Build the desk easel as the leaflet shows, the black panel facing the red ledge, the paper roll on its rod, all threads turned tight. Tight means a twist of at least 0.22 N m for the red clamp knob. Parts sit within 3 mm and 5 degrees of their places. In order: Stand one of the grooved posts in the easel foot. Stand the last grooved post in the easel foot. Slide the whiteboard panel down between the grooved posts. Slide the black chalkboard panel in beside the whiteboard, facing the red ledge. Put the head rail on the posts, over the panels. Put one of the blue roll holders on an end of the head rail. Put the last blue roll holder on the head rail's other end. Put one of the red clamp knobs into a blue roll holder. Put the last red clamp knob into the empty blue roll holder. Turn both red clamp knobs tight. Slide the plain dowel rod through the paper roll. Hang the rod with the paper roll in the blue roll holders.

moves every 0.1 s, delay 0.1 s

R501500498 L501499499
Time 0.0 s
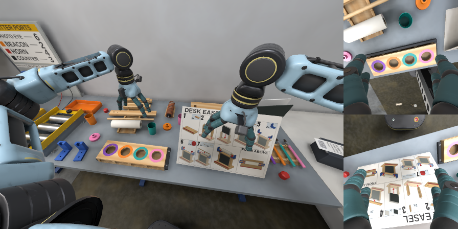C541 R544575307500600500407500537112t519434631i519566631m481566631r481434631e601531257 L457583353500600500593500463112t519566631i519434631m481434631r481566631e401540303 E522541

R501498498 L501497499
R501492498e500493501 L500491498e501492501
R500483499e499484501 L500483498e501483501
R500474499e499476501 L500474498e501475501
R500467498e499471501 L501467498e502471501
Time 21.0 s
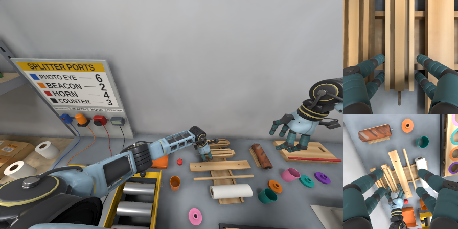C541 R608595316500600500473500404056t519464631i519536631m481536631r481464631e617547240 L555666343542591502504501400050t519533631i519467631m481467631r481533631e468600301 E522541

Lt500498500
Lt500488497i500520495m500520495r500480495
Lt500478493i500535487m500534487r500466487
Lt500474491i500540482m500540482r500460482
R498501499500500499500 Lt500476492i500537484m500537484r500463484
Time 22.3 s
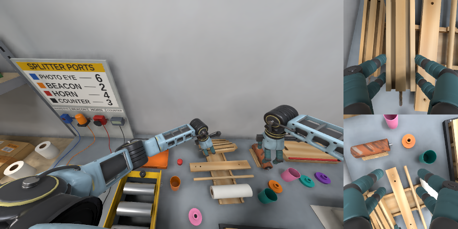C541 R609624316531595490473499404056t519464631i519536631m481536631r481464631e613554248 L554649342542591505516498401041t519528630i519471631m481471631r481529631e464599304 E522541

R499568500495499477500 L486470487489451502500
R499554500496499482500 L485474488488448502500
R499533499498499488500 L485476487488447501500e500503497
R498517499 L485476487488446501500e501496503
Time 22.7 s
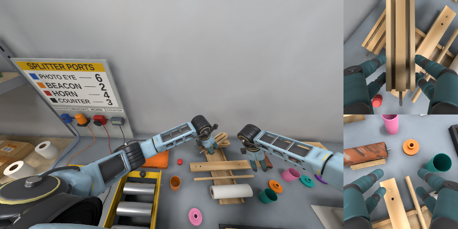C542 R610644316552584485473499404056t519464631i519536631m481536631r481464631e604564258 L550639339534593513563488423041t519528630i519471631m481471631r481529631e461601303 E522541

L485476487488446502500e500487511
L485476487488446502500e500479518
L485476487488446502500e501475520
L485477488488446502500t500482495e502473520
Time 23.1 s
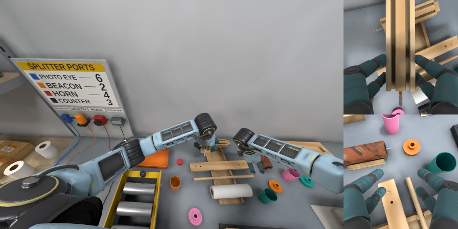C541 R609647317556582485473500404056t519464631i519536631m481536631r481464631e601567261 L545632335523596518595482473041t519528630i519471631m481471631r481529631e461599305 E522541

L484477488488446503500e503472518
L484477488487446503500e503471518
L484476488487446503500e503471516
L484476488488446502500e501470516
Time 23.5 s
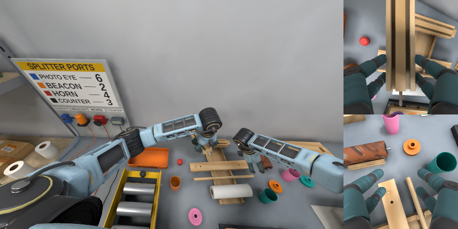C541 R609647317556582485474500404056t519464631i519536631m481536631r481464631e601567261 L541625331511598515593485533041t519528630i519471631m481471631r481529631e461590311 E522541

L484476489488446502500e498467516
L485477489488448503500e496465516
L486479490489455502500e494465515
L489483492491464502500e494470512
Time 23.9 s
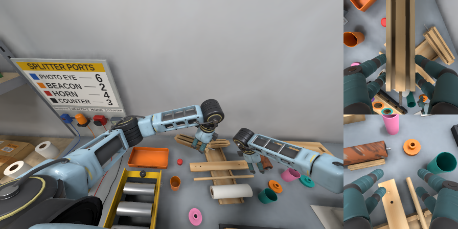C541 R609647317556582485474500404056t519464631i519536631m481536631r481464631e601567261 L536618328503600506560494580041t519528630i519471631m481471631r481529631e460581316 E522541

L492489495494476501500e496478508
Le499488504
hold
hold
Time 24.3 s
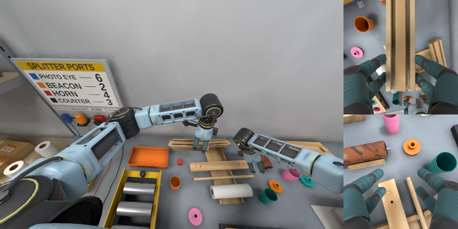C541 R609647317556582485474500404056t519464631i519536631m481536631r481464631e601567260 L534614326501600500537500593041t519528630i519471631m481471631r481529631e458573319 E522541

L499499499500500501500
hold
hold
B500500501
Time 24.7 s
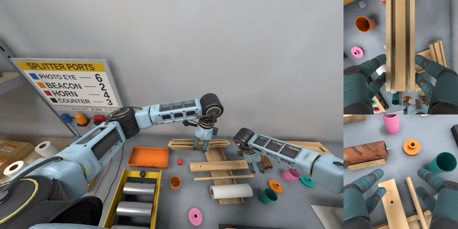C542 R609647317556582485474500404056t519464631i519536631m481536631r481464631e601567260 L533614326500600500537500593041t519528630i519471631m481471631r481529631e458573319 E522541

B502504510
B506512526
B509521543
B511527556
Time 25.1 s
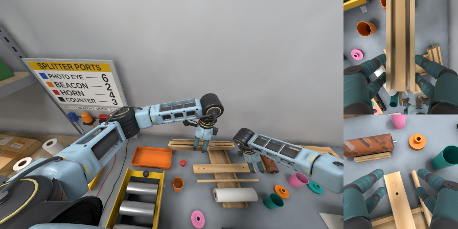C541 R609647317555582485474501404056t519464631i519536631m481536631r481464631e601567260 L533614327500600500537500593041t519528630i519471631m481471631r481529631e459573321 E521541

B513530563
B513530563
B511527556
B509522545
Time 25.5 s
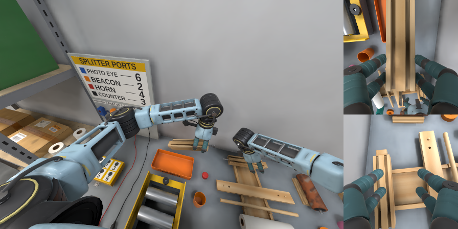C542 R610647316556582485474500404056t519464631i519536631m481536631r481464631e604566256 L534615326500600499537501593041t519528630i519471631m481471631r481529631e462572318 E522541

B506514529
hold
hold
hold
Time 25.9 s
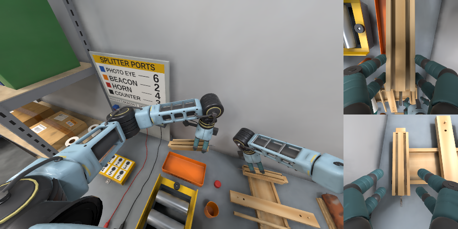C542 R610647316556581485473500404056t519464631i519536631m481536631r481464631e603566259 L534614325501600499537500593041t519528630i519471631m481471631r481529631e459573318 E522541

hold
hold
hold
hold
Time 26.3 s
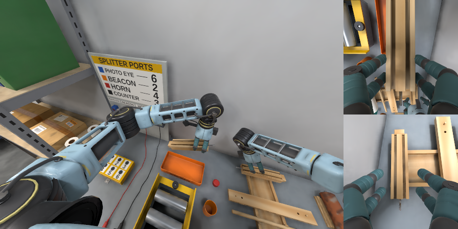C541 R609647317555582485474500404056t519464631i519536631m481536631r481464631e601567261 L533614326500600500537500593041t519528630i519471631m481471631r481529631e458573319 E521541

hold
hold
R500508499
R499518500
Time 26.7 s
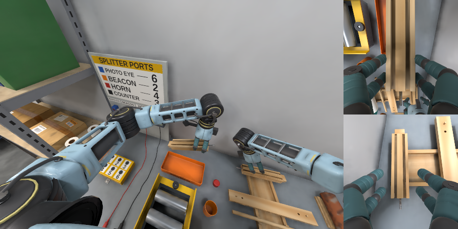C541 R609647317555582485474500404056t519464631i519536631m481536631r481464631e601567261 L533614326500600500537500593041t519528630i519471631m481471631r481529631e458573319 E522541

R498530500
R498537500
R499537500
R499533499
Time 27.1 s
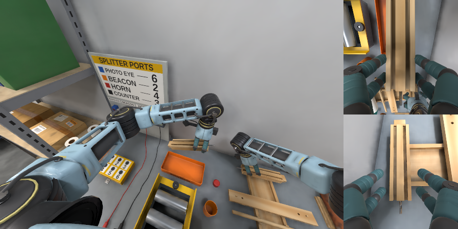C542 R609657317556582484473500404056t519464631i519536631m481536631r481464631e598571262 L534614326500600500537500593041t519528630i519471631m481471631r481529631e458573319 E522541

R499525499
R499517499
hold
hold
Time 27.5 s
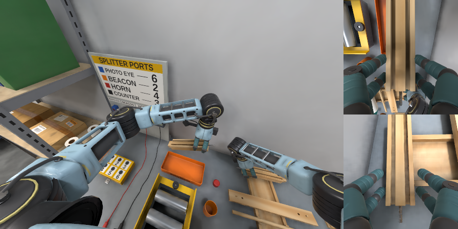C542 R609664317556582485473500404056t519464631i519536631m481536631r481464631e594577263 L533614326500600500537500593041t519528630i519471631m481471631r481529631e458573319 E522541

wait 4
R499499499
hold
hold
Rt500505500i500495500m500495500r500505500
hold
R499499499t500505500i500495500m500495500r500505500
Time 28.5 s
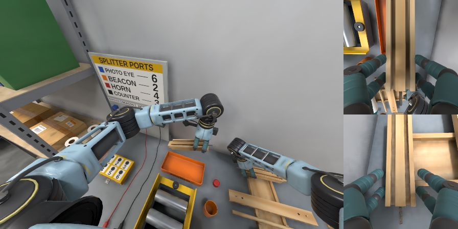C542 R609665317556582485474500404054t519465631i519535631m481535631r481465631e593578263 L533614326500600500537500593041t519528630i519471631m481471631r481529631e458573319 E522541

Rt500505500i500495500m500495500r500505500
Rt500506499i500492499m500492499r500508499
Rt500516495i500476493m500476493r500524493
Rt500525491i500463484m500462484r500537484
Rt500525491i500462483m500461483r500538483
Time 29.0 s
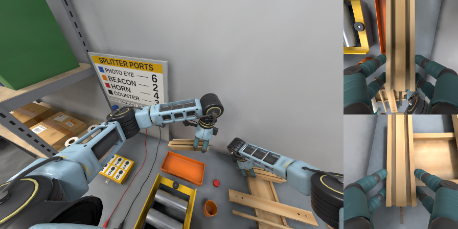C542 R609666317556582485474500404043t519471631i519530631m481530631r481471631e593578263 L533614326500600500537500593041t519528630i519471631m481471631r481529631e458573319 E522541

R499497499t500523493i500464485m500463485r500535486
R499493499t500521494i500466487m500466487r500533487
R499482499t500520494i500468488m500467488r500531488
R499467498t500519495i500469489m500468489r500530489
R500452498501500502500t499513496i500475491m500472490r500528490 L503494502
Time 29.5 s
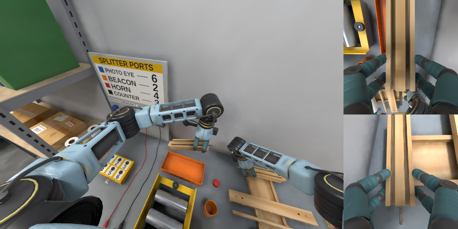C542 R609662317556582485474500403029t519477629i519522629m481529631r481471631e594576263 L533614326500600500537500593041t519528630i519471631m481471631r481529631e458573319 E522541

R501439498501500504500t499506498i500488496m500479494r500521494 L510484507
R501430498502500508500t500502499i500494498m500485496r500515496 L519472514e524476500
R501423498503500513500t500500501i500499500m500489498r500511498 L528461520e534463498
R502418498504500517500t500498501i500502501m500493499r500508499 L531457523e538462494
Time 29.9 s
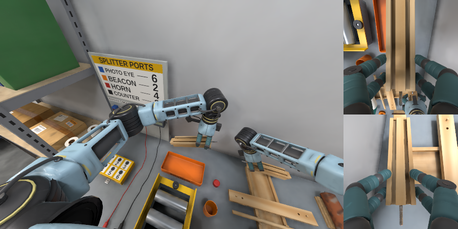C542 R609647317552584487474501403029t519477629i519522629m481529631r481471631e603566259 L536611328500600499537501593041t519528630i519471631m481471631r481529631e461570319 E522541

R502416498505500520500t500496501m500495499r500505499 L528460521501499500500
R502416498505500522500t500496501i500506501m500497500r500503500 L520470514
R501418498505500522500t500497501i500505501 L510482508
R500439498504500516500m500496500r500504500
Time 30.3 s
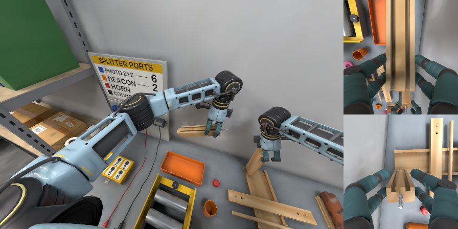C541 R609622317534594491474501403034t519474630i519524630m481530631r481470631e612554250 L545599335500600499536501593041t519528630i519471631m481471631r481529631e472559317 E522541

Rm500495500r500505500
Rm500498500r500502500
Rm500501500
Rm500501500r500499500 L499499499
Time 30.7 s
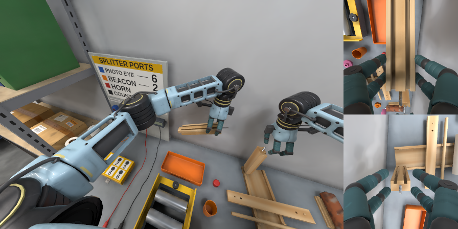C541 R609607317521598495474501404039t519473631i519528631m481526631r481473631e615550245 L547597336500600500536500593041t519528630i519471631m481471631r481529631e474558317 E522541

hold
hold
L498499499
hold
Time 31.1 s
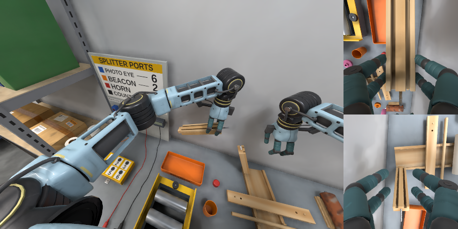C541 R609607317521598495474500404039t519473631i519528631m481527631r481473631e615550245 L547597336500600500536500593041t519528630i519471631m481471631r481529631e474558317 E522541

hold
hold
hold
hold
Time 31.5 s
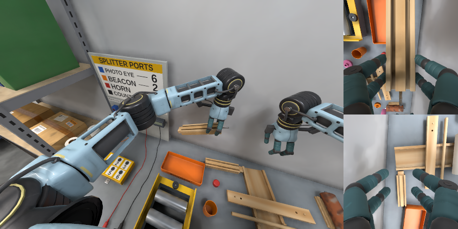C541 R609607317521598495474500404039t519473631i519528631m481527631r481473631e615550245 L547597336500600500536500593041t519528630i519471631m481471631r481529631e474558317 E522541

hold
R490511501500500497500t500491500i500508500m500509500r500491500 L486501490498500495500
R480523502499499493500 L472502479496500490500
R467539504497499489500i500507500 L454505467494500484500
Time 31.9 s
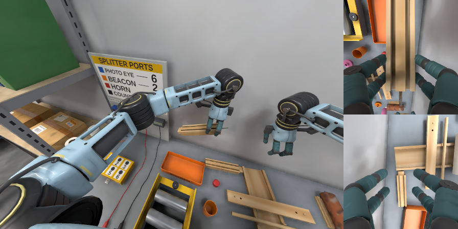C541 R608609317522597495474501404047t519468631i519531631m481531631r481469631e614550245 L545597335503600499536500593041t519528630i519471631m481471631r481529631e472558317 E522541

R457549506497499486500 L440506459492500479500
R452556507497499484500 L432508455490500475500
R451559507497499483500 L427509454488500472500
R452561506497499483500 L424512458486500468500
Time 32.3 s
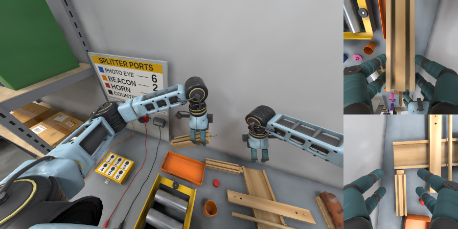C542 R596624319537593491475501403056t519464631i519535631m481536631r481464631e609555254 L529599323527596491536499593041t519528630i519471631m481471631r481529631e446569321 E522541

R453559506497498484500 L421514466484501464500
R459551505497498486500 L421516483482502459500
R467540503498499489500 L424517501482501456500
R479525501 L437515518485499459500
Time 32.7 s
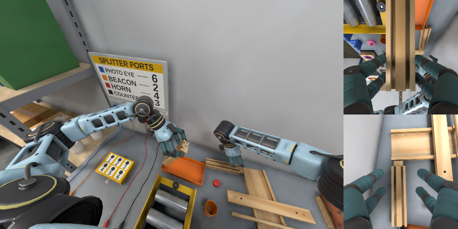C542 R583642321552584488476500403056t519464631i519536631m481536631r481464631e594565267 L506604313562574473538502593041t519528630i519471631m481471631r481529631e405576304 E522541

R490513500500499497500 L454512527489497466500
L473507524494497478500
R501502500 L487504514
hold
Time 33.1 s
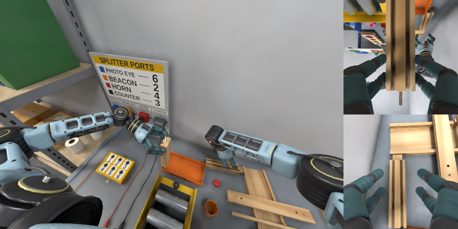C541 R580647322556582487477501403056t519464631i519536631m481536631r481464631e586570270 L492607320583544467537500593041t519528630i519471631m481471631r481529631e389567289 E522541

Lt500483496i500531488
hold
hold
hold
